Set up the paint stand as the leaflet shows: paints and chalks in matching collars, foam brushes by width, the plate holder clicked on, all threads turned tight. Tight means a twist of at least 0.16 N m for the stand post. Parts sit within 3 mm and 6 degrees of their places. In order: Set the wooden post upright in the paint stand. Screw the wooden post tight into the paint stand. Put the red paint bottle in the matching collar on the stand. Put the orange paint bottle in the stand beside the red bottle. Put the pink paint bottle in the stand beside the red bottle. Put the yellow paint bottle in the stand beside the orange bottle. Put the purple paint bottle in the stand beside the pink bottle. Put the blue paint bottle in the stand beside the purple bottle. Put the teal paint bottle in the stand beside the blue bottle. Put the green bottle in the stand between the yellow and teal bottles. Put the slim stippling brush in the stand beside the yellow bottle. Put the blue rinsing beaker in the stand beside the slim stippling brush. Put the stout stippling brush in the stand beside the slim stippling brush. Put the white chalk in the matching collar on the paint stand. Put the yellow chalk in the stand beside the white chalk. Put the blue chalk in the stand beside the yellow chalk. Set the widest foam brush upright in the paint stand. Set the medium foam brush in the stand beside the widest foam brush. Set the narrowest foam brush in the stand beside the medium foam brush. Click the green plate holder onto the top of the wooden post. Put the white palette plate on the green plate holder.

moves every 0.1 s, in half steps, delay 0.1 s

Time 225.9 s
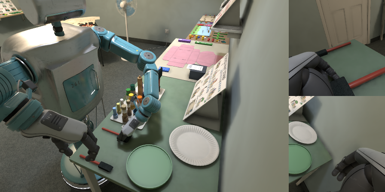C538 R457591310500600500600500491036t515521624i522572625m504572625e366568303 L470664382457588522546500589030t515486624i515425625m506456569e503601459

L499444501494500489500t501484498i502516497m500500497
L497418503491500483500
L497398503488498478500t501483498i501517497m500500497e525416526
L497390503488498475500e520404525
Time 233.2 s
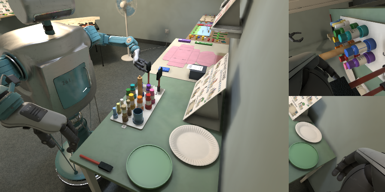C538 R444591316500600500600500491036t515521624i522572625m504572625e353568309 L504630485579549463543499590030t515486624i515426625m506455563e417604560

L501534501e497518492
L500520500e496516493
L500508500e499504499
L500502500
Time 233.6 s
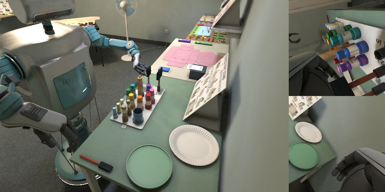C538 R444591316500600500600500491036t515521624i522572625m504572625e353568309 L504634485579549463543499590030t515486624i515426625m506455563e416607559

hold
hold
Rt500499500i500502501
Rt500492501i499510502m500492496
Rt499480501i496522501m501475477
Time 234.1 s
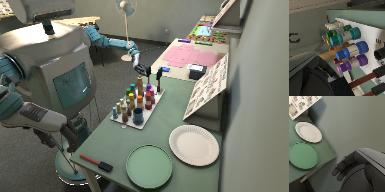C538 R444591316500600500600500491039t515519625i521576626m504570624e353568309 L504635485579549463543499590030t515486624i515426625m506455563e417606559

Rt500472499i495526498m501474462
Rt500475497i495522496m502485462
Ri497512497m501495477
Rm501498490
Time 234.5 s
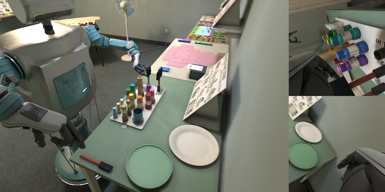C538 R444591316500600500600500491067t515492624i516603624m506545584e353568309 L504635485579549463543499590030t515486624i515426625m506455563e417606559

Rm500499494
Rm500500495
hold
hold
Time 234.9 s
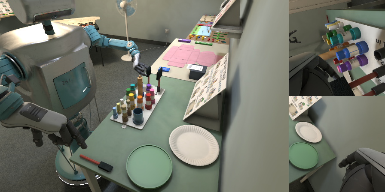C538 R444591316500600500600500491072t515488623i515606624m506544574e353568309 L504635485579549463543499590030t515486624i515426625m506455563e417606559

hold
Rt500512502i500489502 L500502500t500491499i500508499
Rt500517502i500483502 Lt499500500i500501500
Rt500516501i500484501 Lt500501500i500499500
R500498500t500512500i500489500 L500500500t501502500i501499500
R500492500500498500500t500512500i500489500 Lt501502500i501498500e500494503
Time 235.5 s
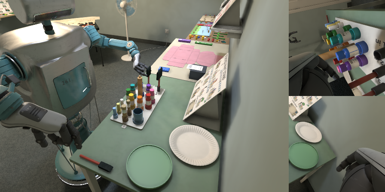C538 R444591316500600500600500491046t515505624i515588626m506543574e353568309 L504635485579549463543499590033t515488624i515424626m506455563e416606559

R500484500503496500500t500514500i500488500 L499498501t500502500i500498500e500488506
R501476501506490500500t500502500i500496500 L493496504t500507500i500491500m500501504e493484507
R503474506508484500500t500505500i500497500m500500499 L485492507t500506500i500490500m500502507e480484506
R507502518511478500500t500499500i500497500m501500500 L475484515500496503500t500504500m500501508e468478505
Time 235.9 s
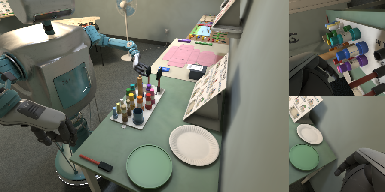C538 R444587316500600503600500497031t515515625i515578626m506543574e354567309 L503634486579549464543498590040t515492625i515418626m506456565e415603560

R511538532513472501500t500503500i500495500m500500501 L469472520503490508500t500501500m500500506e463460509
R513560535514470503500t500504500m500500501 L478448529506482514500m500499504e472428518
R515564534517470502500t500506499i500495499m500500499e508508497 L488426536508476521500m500500503e482420516
R513562532517470502500t500501500i500499500m500500499e518516495 L497416535508472524500m500500502e493430513
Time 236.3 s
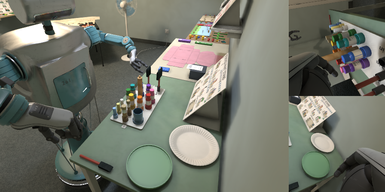C538 R446594322498599511599501514026t515518625i515574626m506543575e356569308 L498628491578555471536499593045t515494625i516413626m506457572e410595562

R513562532516470504500t500501500 L505416535506472525500
R515564534514468505500m500500501 L511414532503472525500
R515564534514468505500 L516412529503472525500
R513564532514470505500 L520410528502472527500
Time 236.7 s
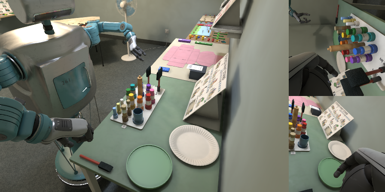C538 R449607330491597522593501537023t515520624i515573626m506543574e361572308 L498610499571570489517499599045t515494625i516413626m506457574e410581564

R513564532513470507500 L525410524501472525500
R515564534511470508500 L530412518499472524500
R515564534513470510500e561522506 L536412515498470526500
R515566528513470510500 L540412510496470527500
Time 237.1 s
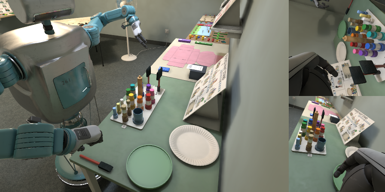C538 R452622338479593528580500559023t515520624i515573626m506543574e375579308 L503589505555584504494499600045t515494625i516413626m506457574e426570565

R512568522512470511500 L543414508495472526500e603484485
R507572515512470511500 L547416503495472523500e620498473
R506572511509468511500 L551418499495472523500
R506574506507468513500 L556424496492472523500
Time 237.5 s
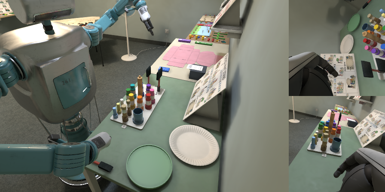C538 R453637343465588531565500576023t515520624i515573626m506543574e389587312 L512571506536593511473499596045t515494625i516413626m506457574e452569559

R506572503507470513500 L561442494489470523500e650526416
R504564501506474511500 L551496493489470523500e574514449
R501550501503480508500 L535548495491472521500e497504500
R500536503503486506500 L520580502489472520500
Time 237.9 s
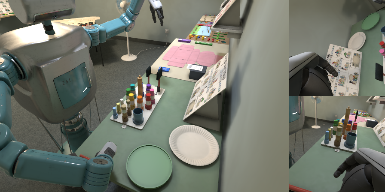C538 R454650343452584527549500587023t515520624i515573626m506543574e401593318 L521563505518598509456500590045t515494625i516412626m506457574e470572548

R500524503502492504500 L510586504486472520500
R500512500 L504574501488478516500
L501552501490484510500
L500528503
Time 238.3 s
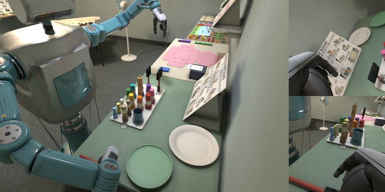C538 R454656343448581525543500590023t515520624i515573626m506543574e406597322 L524581505501600502438499579045t515494625i516412626m506457574e458570556

R500500500 L499510501499498501500
L500502500
hold
hold
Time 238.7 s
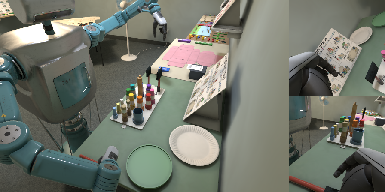C538 R454656343448582525543500590023t515520624i515573626m506543574e406597322 L524584505500600500437500577045t515494625i516412626m506457574e457569557

hold
R497516500500498500500t500505500i500494500
R494530503
R496538504500498500500t500505500i500494500
R501538501t500504500i500494500
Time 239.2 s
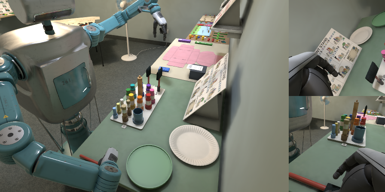C538 R453661344447582524542500591015t515525624i515567626m506543574e407599324 L524584505500600500437500577045t515494625i516412626m506457574e457569557

R501532499t500504500i500494500
R500520500t500504500i500494500
R500510500t500503499i500496499
Rt500509498i501490497m500500498
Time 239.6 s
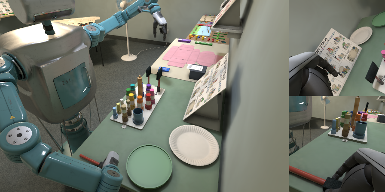C538 R453666344447582524542500591012t515527625i515564626m506543574e409602326 L524584505500600500437500577045t515494625i516412626m506457574e457569557

Rt501515496i502485495m500500497
Rt501516495i503484494m500500497
Rt501517495i503483494m500500497
R500492500m500500497
R500482500499500499500m500500497e491482486
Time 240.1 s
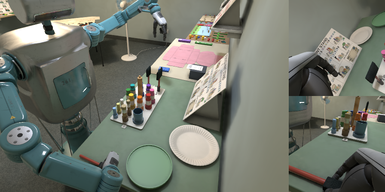C538 R453665344447582524542500591010t515528624i516562625m507544570e409602326 L524584505500600500437500577045t515494625i516412626m506457574e457569557

R500464500497500492500m500500497e477470472
R499446501495500487500e462462461
R499420507491500480500m500500497e448450453
R502404516490500476500e441442455
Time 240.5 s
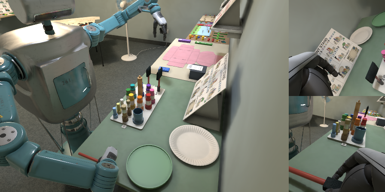C538 R453657344453586521542500591010t515528624i516562625m507544567e404596321 L524584505500600500437500577045t515494625i516412626m506457574e457569557

R509400531488500472500m500500497e453444466
R517410549488500472500e467454479
R525422566489500471500e486462489
R531434577491500472500m500501498e500468497
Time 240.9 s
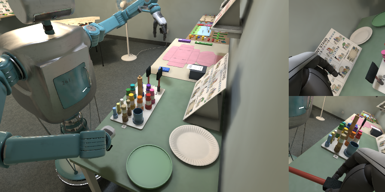C538 R457637351472595512542501591010t515528624i516562625m507544564e394585313 L524584505500600500437500577045t515494625i516412626m506457574e456569557

R533444584490500473500e511472503
R536448587488500472500e523472508
R536452590488500472500e530470512
R537454588489500471500e536466518
